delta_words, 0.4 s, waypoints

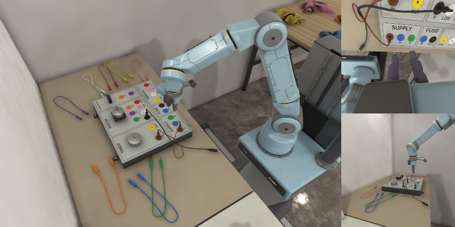R 2 738 697, 0 100 6, -73 -4 68, 23. Base. Camera 918, -1 74 67, 100 2 0

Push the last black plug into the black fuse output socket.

R right 72 down 8 near 59 tipaway 10 cw 22 tipright 15 B500500500
